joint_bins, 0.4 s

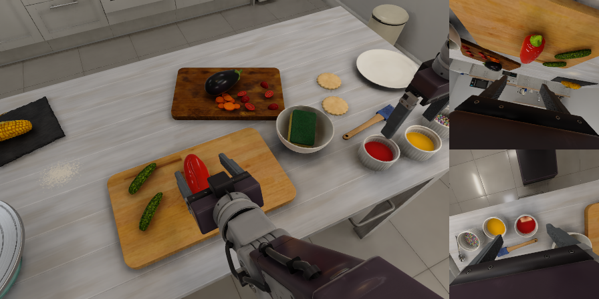R joints 9 37 67 0 76 -9, 505 -255 158, 0 0 -100, 0 100 0, 110. L joints 2 23 129 1 -34 0, 581 207 161, 88 4 -47, -4 100 0, 84. Torso joints 632. Camera 293 278 643, 53 -22 -82, -40 -91 -2

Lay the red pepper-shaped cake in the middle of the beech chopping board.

128 128 127 128 128 128 255 128 115 131 128 138 128 194 128
